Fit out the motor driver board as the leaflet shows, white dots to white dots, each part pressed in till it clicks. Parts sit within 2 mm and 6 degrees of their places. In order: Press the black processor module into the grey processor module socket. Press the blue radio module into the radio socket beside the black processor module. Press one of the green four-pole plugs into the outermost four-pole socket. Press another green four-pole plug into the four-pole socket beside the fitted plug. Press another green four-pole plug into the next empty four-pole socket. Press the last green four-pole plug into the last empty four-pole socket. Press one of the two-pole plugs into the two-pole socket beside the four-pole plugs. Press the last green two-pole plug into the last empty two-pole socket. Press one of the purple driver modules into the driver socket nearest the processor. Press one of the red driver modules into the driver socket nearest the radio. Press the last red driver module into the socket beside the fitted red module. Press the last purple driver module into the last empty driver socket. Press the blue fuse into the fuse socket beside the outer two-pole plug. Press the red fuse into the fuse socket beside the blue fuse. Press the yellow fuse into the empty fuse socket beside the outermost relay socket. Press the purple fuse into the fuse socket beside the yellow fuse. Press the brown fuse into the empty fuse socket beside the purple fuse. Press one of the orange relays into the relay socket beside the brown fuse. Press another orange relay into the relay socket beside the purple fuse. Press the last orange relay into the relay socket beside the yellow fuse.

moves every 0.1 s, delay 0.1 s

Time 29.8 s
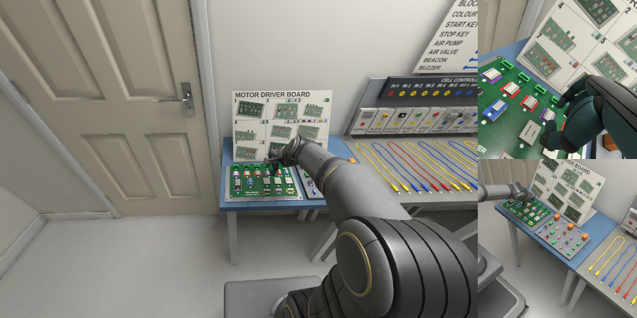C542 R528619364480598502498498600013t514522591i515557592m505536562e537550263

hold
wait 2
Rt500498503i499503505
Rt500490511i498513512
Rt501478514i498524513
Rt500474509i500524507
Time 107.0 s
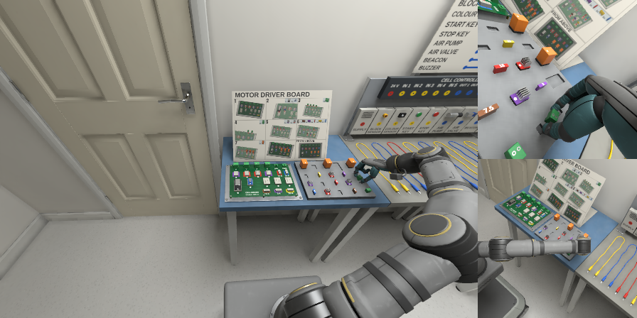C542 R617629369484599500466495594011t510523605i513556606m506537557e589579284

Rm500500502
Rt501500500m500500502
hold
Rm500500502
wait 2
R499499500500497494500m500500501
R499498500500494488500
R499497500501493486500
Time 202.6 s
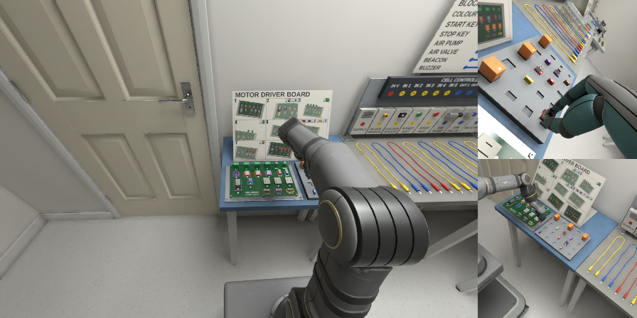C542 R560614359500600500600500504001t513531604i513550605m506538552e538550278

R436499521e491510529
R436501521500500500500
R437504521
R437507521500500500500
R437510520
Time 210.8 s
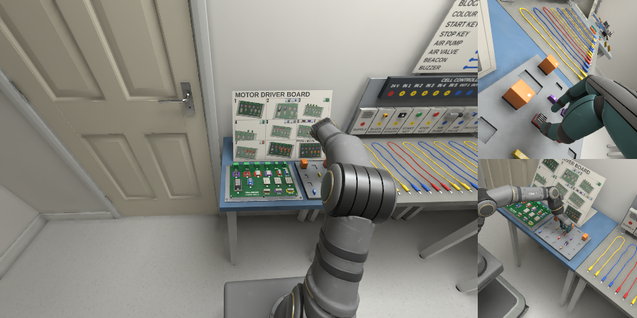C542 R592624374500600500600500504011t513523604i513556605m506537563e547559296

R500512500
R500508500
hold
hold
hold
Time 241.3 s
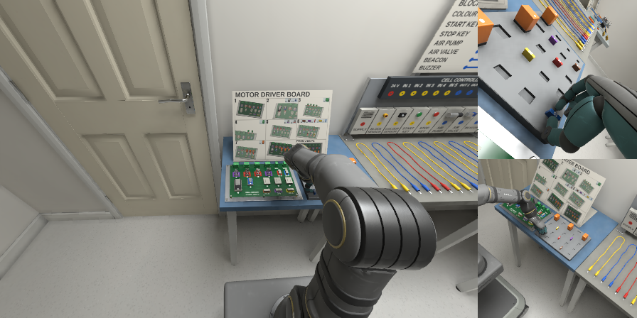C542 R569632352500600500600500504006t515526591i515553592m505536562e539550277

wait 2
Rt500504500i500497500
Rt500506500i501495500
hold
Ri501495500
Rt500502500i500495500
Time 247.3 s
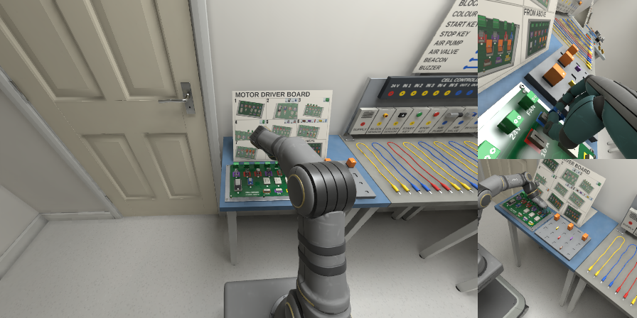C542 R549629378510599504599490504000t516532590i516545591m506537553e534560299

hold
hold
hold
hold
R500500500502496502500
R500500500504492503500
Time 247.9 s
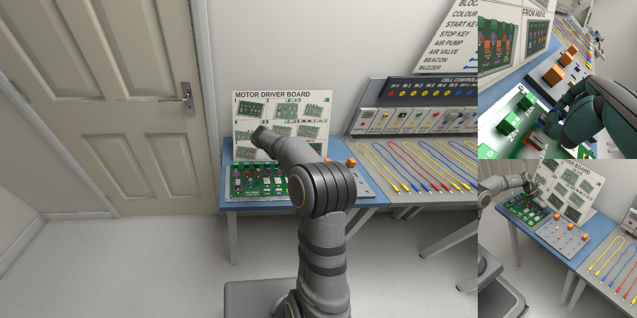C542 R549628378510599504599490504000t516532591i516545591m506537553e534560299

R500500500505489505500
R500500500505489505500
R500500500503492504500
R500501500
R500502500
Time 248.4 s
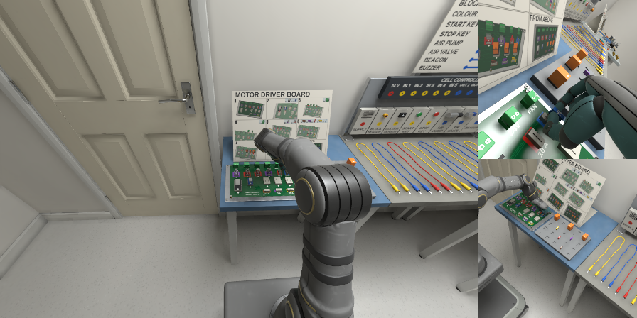C542 R549628378503599511598495517000t516532591i516545591m506537553e536556293

R501503500
Rt500506497i501496498
hold
hold
hold
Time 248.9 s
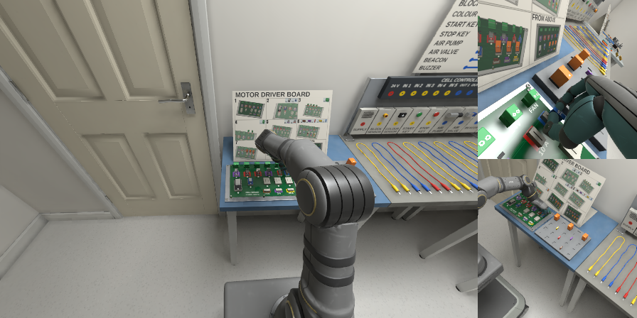C542 R549629378503599511598495517000t516532591i516545591m506537553e536556293

R500500500
hold
hold
hold
R500501501
hold
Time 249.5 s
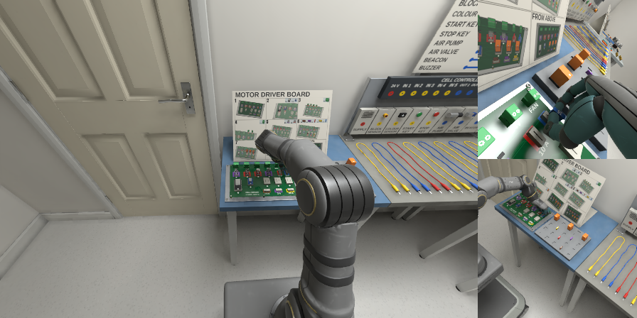C542 R549629378503599511598495517000t516532591i516545591m506537553e536556293

hold
R500500500
hold
hold
R500499500
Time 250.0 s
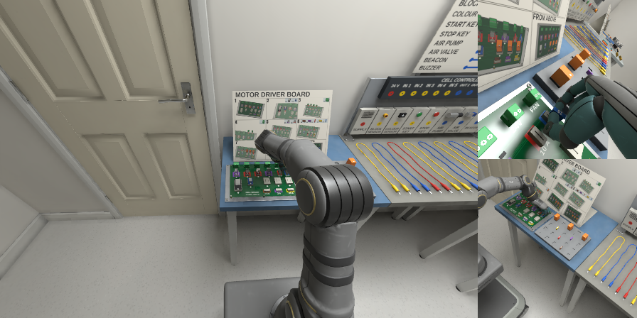C542 R549630378503599511598495517000t516532591i516545591m506537553e536556294

R500498500500501499500
R500498500502505496500
R500498500503509492500
R500499500503508493500
hold
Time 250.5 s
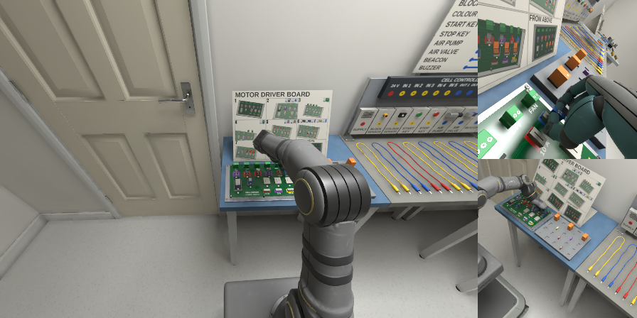C542 R549629378507599512599492513000t516532591i516545591m506537553e535557294

hold
hold
hold
R501500500503501499500
R501501500506502498500
R501501500
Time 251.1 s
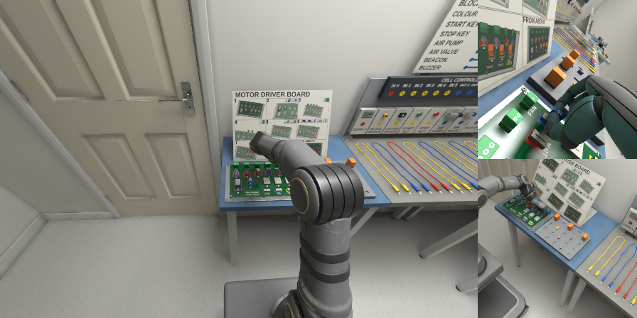C542 R549629378512598516599487507000t516532591i516545592m506537553e534557295

R501502500
R501501500501500500500
R501502500
R501502500
hold
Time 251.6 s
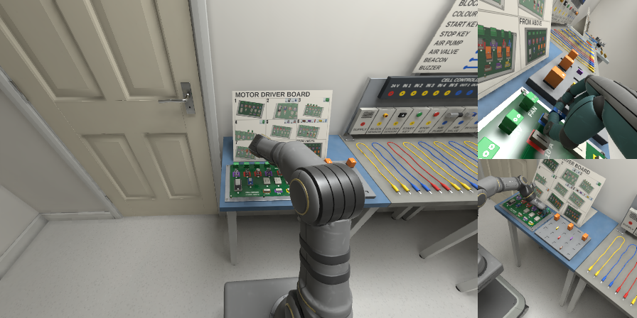C542 R549629378513597519599486506000t516532590i516545591m506537553e534557295

hold
R501501500
R501500500
R500499501
R499499501
R499500501
hold
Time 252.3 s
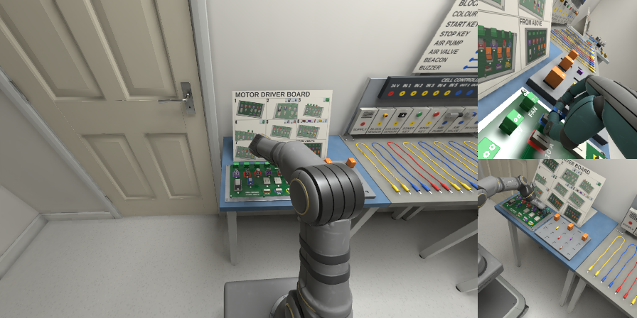C542 R549629378513597519599486506000t516532590i516545592m506537553e534557295

R501501500
R501502500
hold
hold
hold
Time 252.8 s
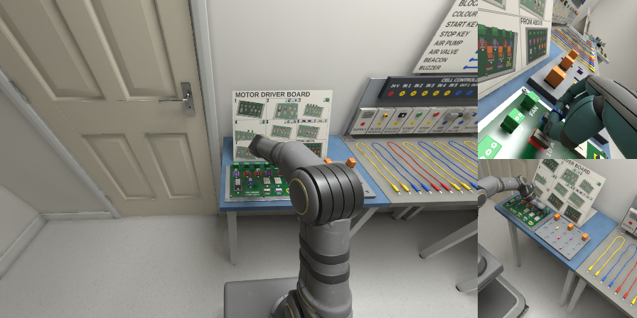C542 R549630378513597519599486506000t516532590i516545591m506537553e534557295

hold
R501500500
R501499501
hold
R500500502
R500501501501501500500
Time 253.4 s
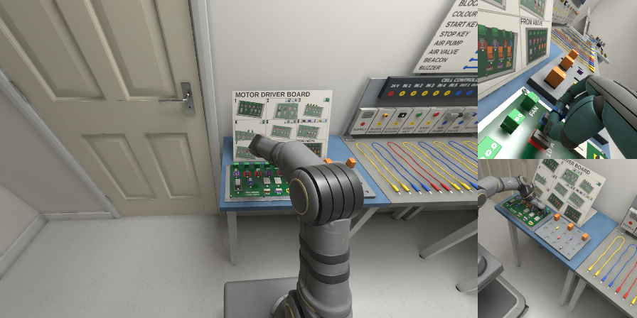C542 R549630378513597519599486506000t516532591i516545591m506537553e534557295

R500502501502500500500
R501502500502500500500
R501502500
hold
hold
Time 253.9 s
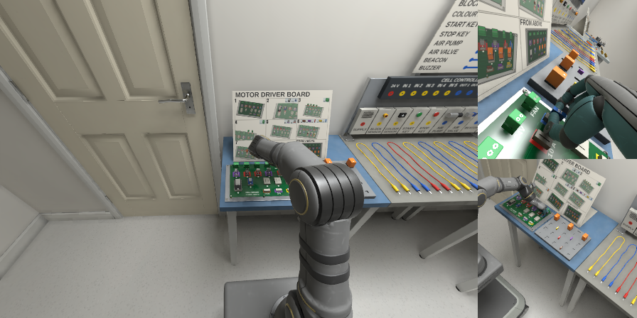C542 R547631375513597521599486506000t516532590i516545591m506537553e532558291

R501501499t500507496i501495497
Rt500509495i501492496
R501501499
R501502499
hold
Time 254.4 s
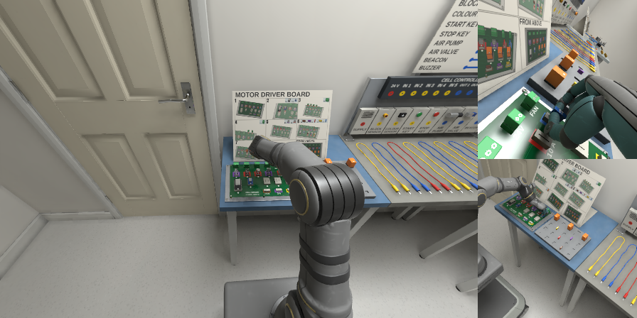C542 R549630378513597521599486506000t515533590i516545591m506537553e533557295

R501503499
R501504500
hold
hold
hold
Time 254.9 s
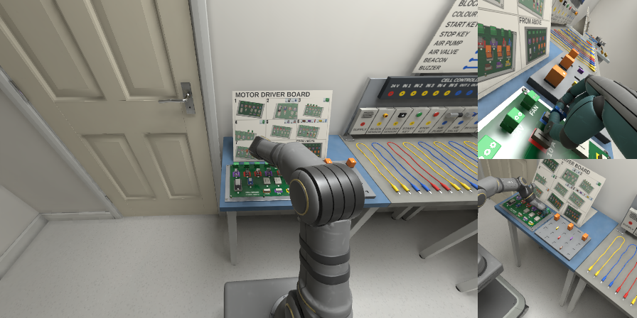C542 R547631374513597521599486505000t515533590i516545591m506537553e532558291

R500503500t502514492i503487492
R500504500t503521486i504482486
R500505500500500500500t503521485i505481485
R501506500t503521485i504482486
R501508500
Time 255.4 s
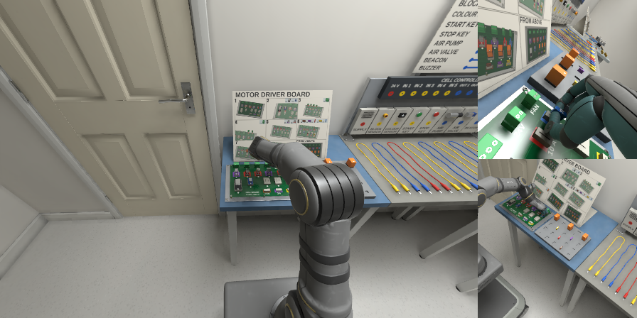C542 R547632374513597521599486505000t515534589i516544590m506537553e532558291

R501509500
R501511500
R501512500
hold
hold
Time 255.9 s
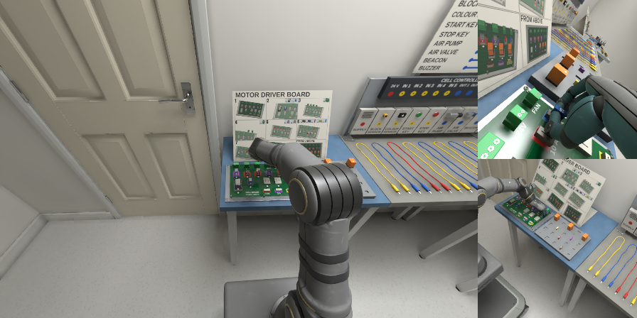C542 R547633375513597522599486505000t516534589i516544590m506537553e531559292

hold
R501506500t503519487i504482487m500501499
R500502500t502515491i503485491
R500501500t501513492i502487492
R500500500t501510495i502491495
Rt500503498i500496498
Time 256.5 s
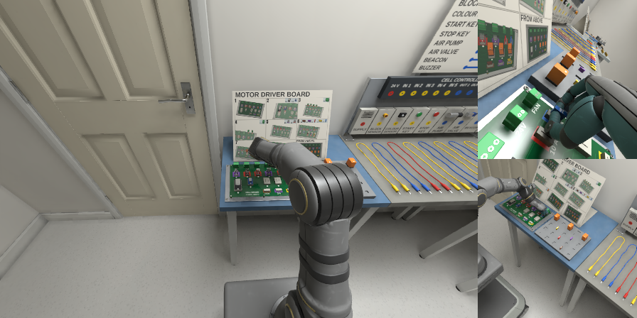C542 R547632375513597521599486505000t516534589i516544590m506538552e531558291

Rt500500499i500500499
Rt500499500i500501500
Rt500499500i500501500
Rt500498500i500502500
Rt500497500i500503500
Rt500496500
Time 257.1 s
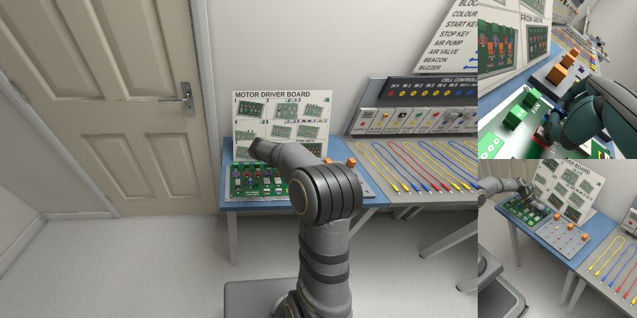C542 R548631378513597521599486506000t516531589i516548590m506538552e533557295

hold
Rt500497500
R501500501499500500500
R501498501494501503500
R502495500489502507500e508505509
R502494500484503510500m500499501
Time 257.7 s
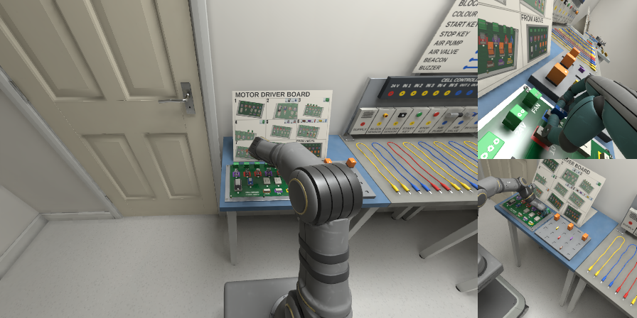C542 R548631378512597519599486506003t516528589i516549590m506538552e533558295

R502494499484503511500t499501501i499502501m500499504
R501497500488502509500t499500501m500499505
R500498500m500500505
Rm500500505
Rm500500505
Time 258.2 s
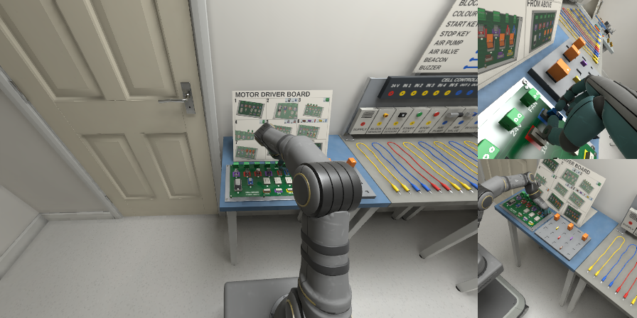C542 R548630377500600501600500504004t515528590i515551591m506537557e536560299

Rm500499503
Ri500501500m500500502
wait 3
R501501500t500502500i500498500
Rt500505500i500496500
hold
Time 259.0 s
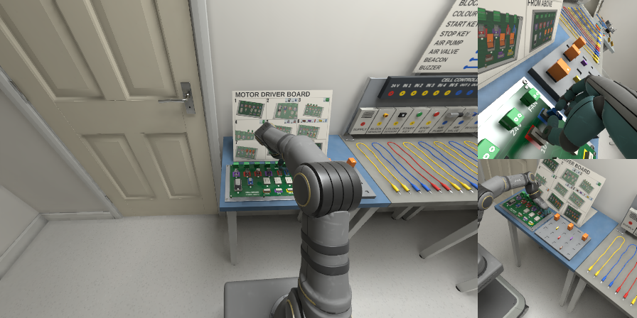C542 R548630377500600500600500504004t515528590i515551591m506537562e537560300

Ri501495500
Rt500500501i501495500
Rt500497500
Rt500502498i500497498
Rt502513492i502490492m500500498
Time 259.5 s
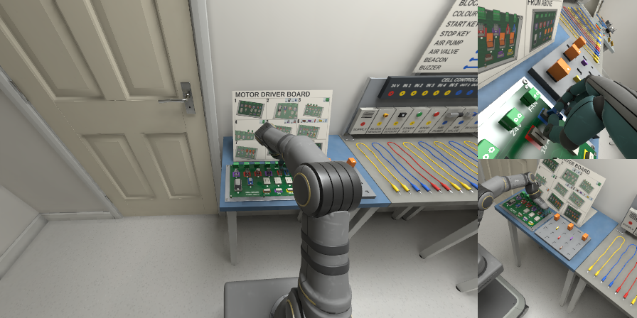C542 R549630377500600500600500504000t515530591i516545592m506537562e537560300

Rt503521487i504484487m500500497
Rt503521486i504482486
Rt504521486i505481485m500500497
R500501500t504521485i505480484
R500503500m500500497
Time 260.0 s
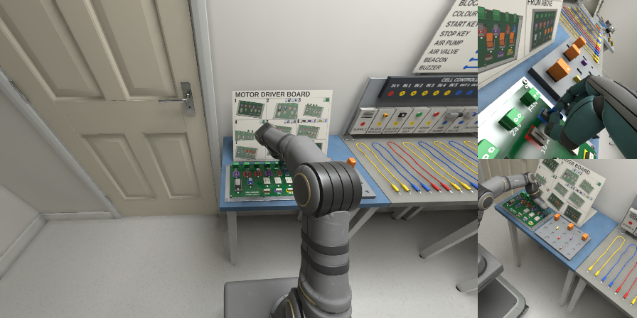C542 R549630377500600500600500504000t515533590i516546591m506537558e537560300

R500505500
R500507500499500500500
R500509501m500500498
R500509501
hold
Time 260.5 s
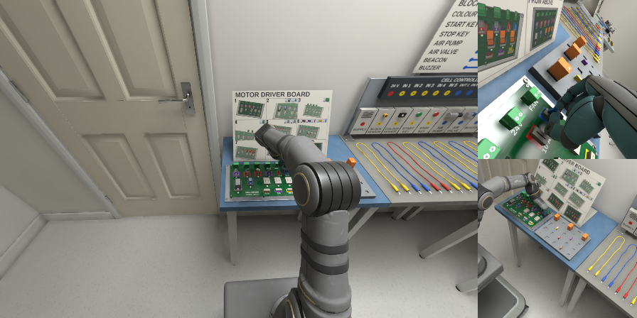C542 R547632374500600500600500503000t515533589i516546591m506537555e535562296

Rm500501498
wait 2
R500504500
R500502500t503516490i504484488
R500501500t501506497i501494497
R500500500t500499500i500501500
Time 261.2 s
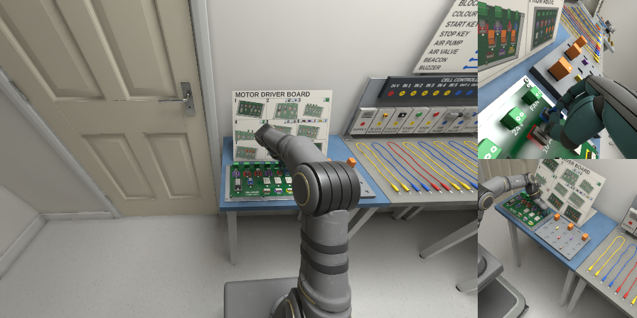C542 R547632374500600500600500503000t515533590i516546592m506538553e535562297

Rt500498500
Rt500497500i500502500
Rt500497500i500503500
Rt500495500i499506500m500499502
Rt500497500m500499504
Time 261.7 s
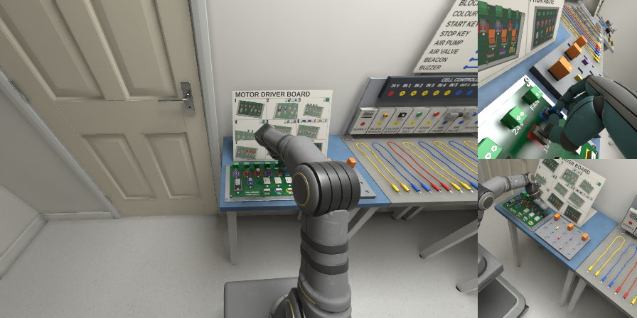C542 R548631377500600500600500504001t515529590i516548592m506538553e536561300

Rm500500505
R501497500t500499501m500500505
R501493500m499500505
R502484500
R504474499m500499503
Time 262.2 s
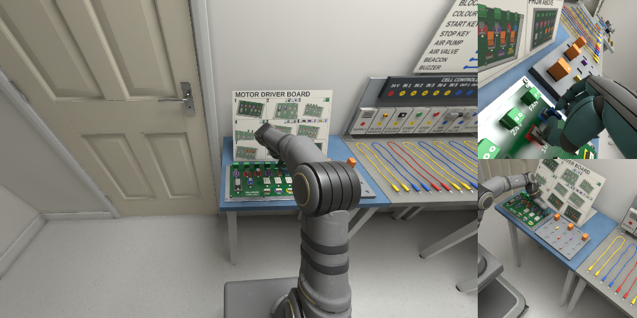C542 R549629377500600500600500504006t515526590i515553592m505537561e536560300

R514470496m500500501
R530472490m500500501
R545480486
R554488483
R557495482
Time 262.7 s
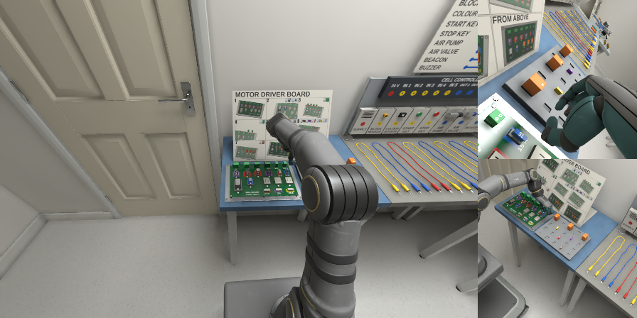C542 R559619374500600500600500504006t515526591i515553592m505537562e538557295

R558500481
R557504481
R557507481
R553511482
R546513485
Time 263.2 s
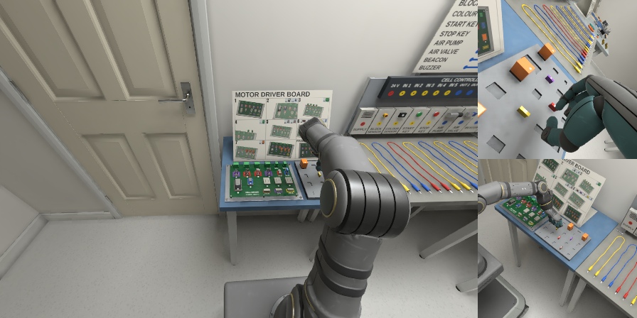C542 R582620367500600500600500504006t515526591i515553592m505537562e543554288

R533515489
R519515494
R507512498
hold
R500503500
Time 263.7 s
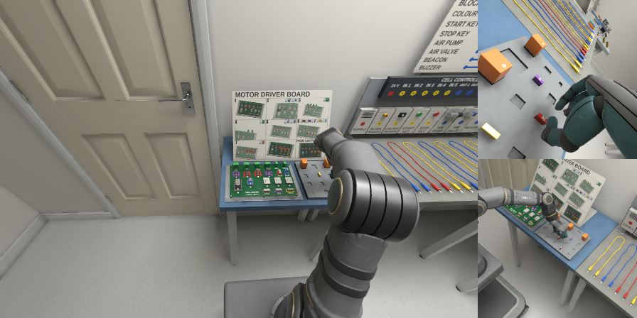C542 R593626363500600500600500504006t515526591i515553592m505537562e546554288

hold
hold
hold
R500505501
R500510501
R500514501
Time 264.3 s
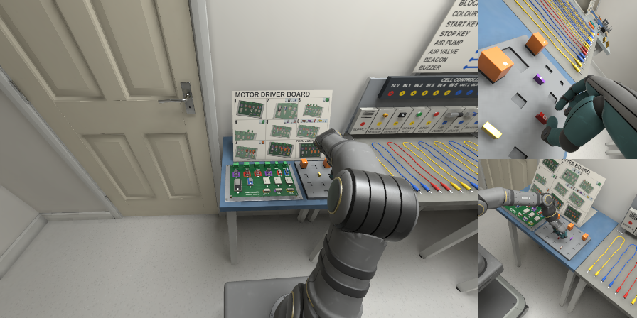C542 R593627363500600500600500504006t515526591i515553592m505537562e546554288

R500515501
R500512500
R500508500
R500504500
hold
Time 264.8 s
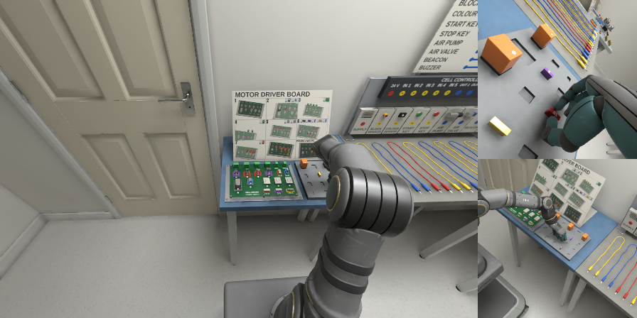C542 R593632363500600500600500504006t515526591i515553592m505537562e546555290

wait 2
Rt500502500i501497500
Rt500504500i501495500
hold
Ri500495500
Rt499502500i500495500
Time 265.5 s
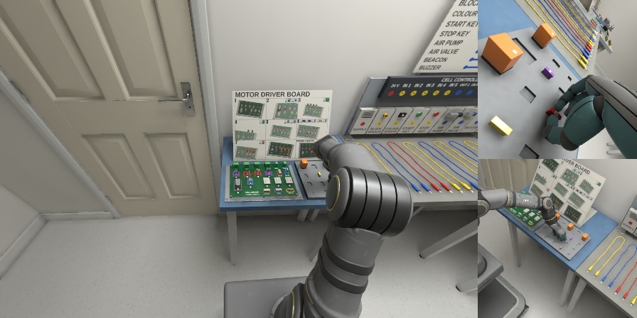C542 R593632363500600500600500504001t515529591i516549592m505537562e546555290

Rt499503500i500495500
Rt500503500i501495500
Rt501501499i501498499
Rt501503497i501496496m500500498
Rt501505496i501495495m500500497
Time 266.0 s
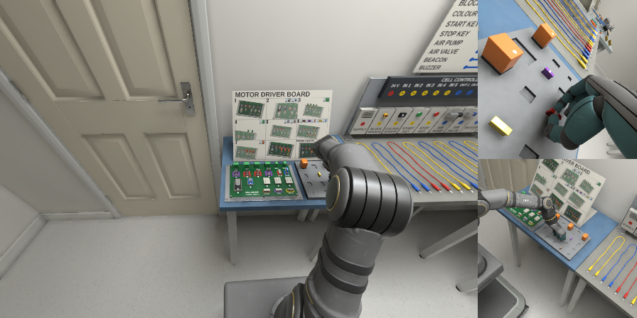C542 R593632363500600500600500504000t514531591i516545593m505537562e546555290

hold
Rt501506498i501495498m500500497
hold
Rm500500497
Ri500494497
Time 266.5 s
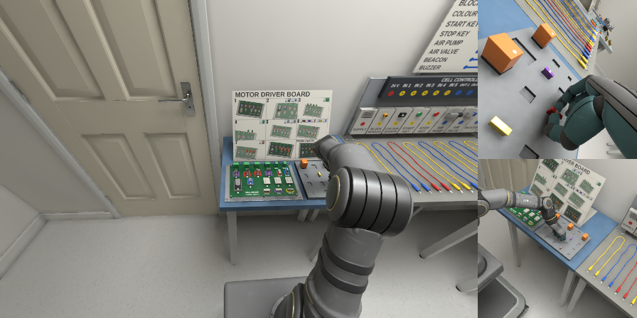C542 R593632363500600500600500504000t515532590i517545592m505537558e546555290

hold
Rm500500498
R500497500
R500492500
R498483501m500501498
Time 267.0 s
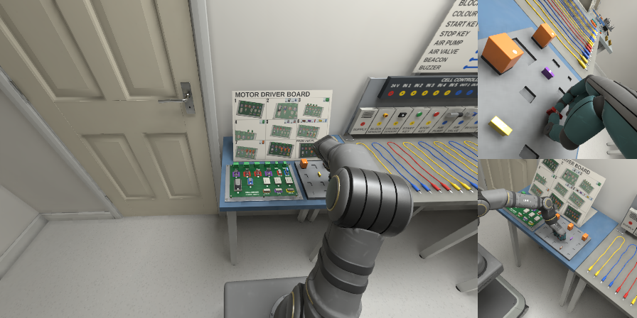C542 R593632363500600500600500504000t515532590i516545592m505537555e546555290

R494472502501500499500
R481466505
R463469510501500498500
R447476515500500497500
R438486518
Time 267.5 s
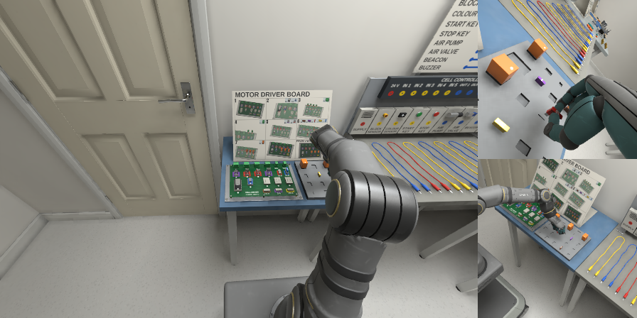C542 R586623361501600501600499503000t515532590i516545592m505538553e542555283

R434492519500500497500
R433498519500500497500
R432502519500500497500e488509520
R433507519500500497500
R440513517
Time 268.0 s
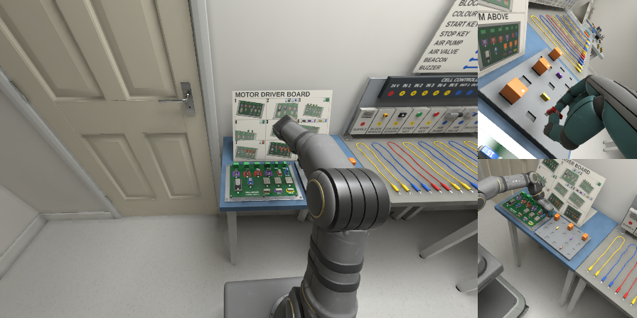C542 R561618372506600501600494504000t515532590i516545592m505538553e538555292

R451520514500500498500
R467523509
R483522505
R494516502
hold
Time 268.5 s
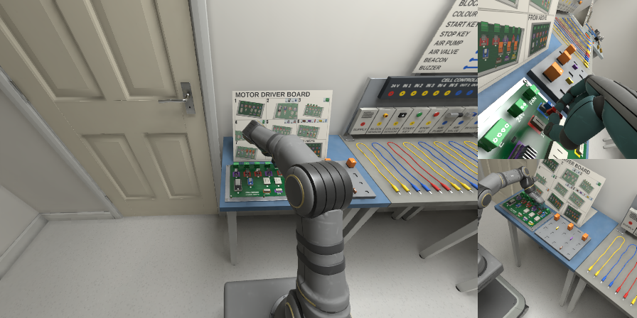C542 R542626377509600501600491503000t515532590i516545592m505538553e533561300

hold
hold
hold
R501500500500499501500
R501501499499497501500
R500502499
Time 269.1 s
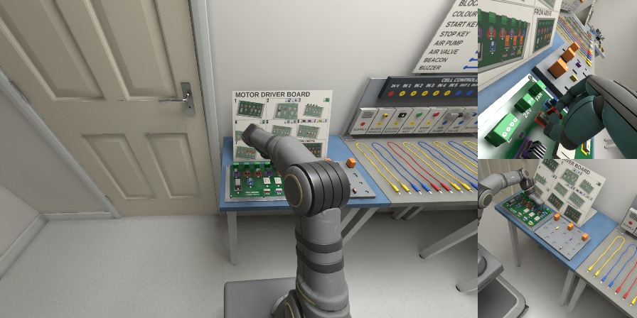C542 R541628377508600501600492504000t515532590i516545592m505538553e533561301

R500502499
R500502500
R501502500
R501502500
hold
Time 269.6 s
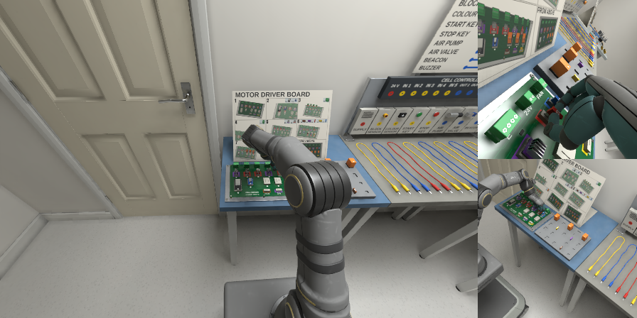C542 R541629377508600500599492506000t515532590i516545592m505538553e533561300

hold
R500501501500499500500t501507497i502492495
R500501501500498500500t501514492i503486490m500500501
R500503501t503521486i505480483
R500504500500498500500t503521485i505480482
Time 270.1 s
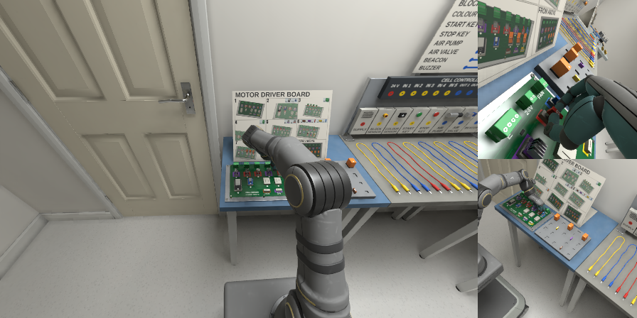C542 R541629377508600501599492507000t515532590i516545592m505538553e533561300

R500506500t503522485i505479482m500500499
R500508500
R500509501
R500511501
R500511501
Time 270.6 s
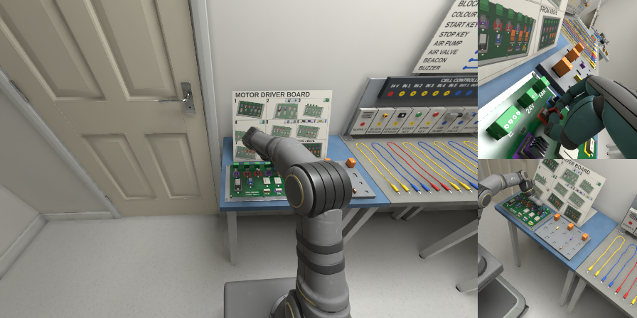C542 R540631373508600501599492508000t515532590i516545592m505538553e531562297

R500511501
hold
hold
R500506501496500500500
R500503501493500500500
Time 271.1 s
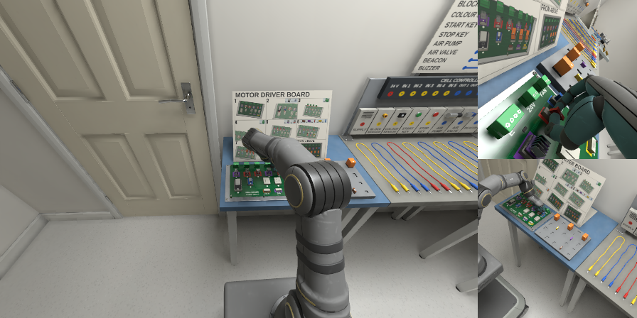C542 R540632374508600501599492508000t514532590i516545592m505538553e531562297

R500501501488500500500
R501500502485500500500
R501499502484500500500
R501499502485500500500
R500499501489500500500t504522483
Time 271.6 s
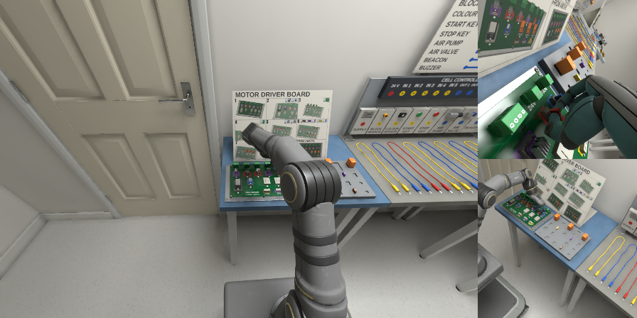C542 R541630377508598484599493510000t514532590i516545592m505538553e533565305

hold
hold
hold
hold
R501501500498500500500
R501502501496500500500
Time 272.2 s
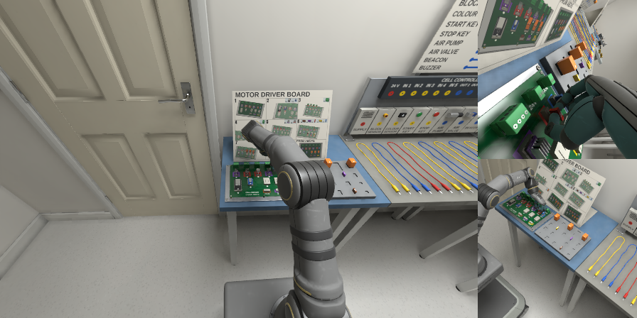C542 R541630377509597477599494510000t515532591i516545592m505538553e532568308

R501504501496500500500
R501506501496500500500
R501508501
R501510501
hold
